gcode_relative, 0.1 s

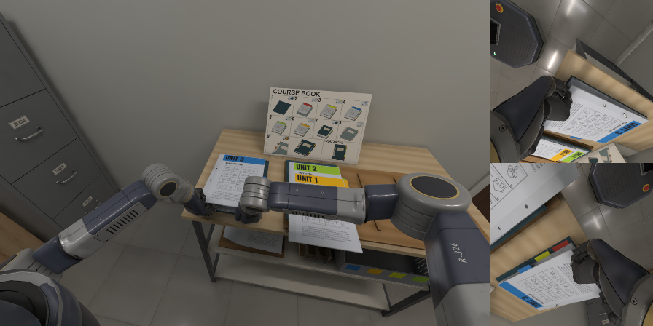R 526 81 60, 84 32 -44, -42 -13 -90, 0, tips 22 69 102, 21 76 126, 3 75 128, -12 79 121, -27 80 109. L 525 222 60, 84 -34 -42, 42 -5 90, 0, tips 23 -69 102, 22 -77 126, 4 -77 128, -12 -80 122, -27 -80 110. Base. Camera 117 17 594, 73 14 -66, 19 -98 0

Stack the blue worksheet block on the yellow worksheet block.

T1 G91 G1 X0.2 Y0.0 Z-0.9
T2 G91 G1 X0.5 Y0.0 Z-0.5 A0.1 B0.5 C-0.1 S0.0
T2 M100 (ring) -1.7 -9.3 1.0
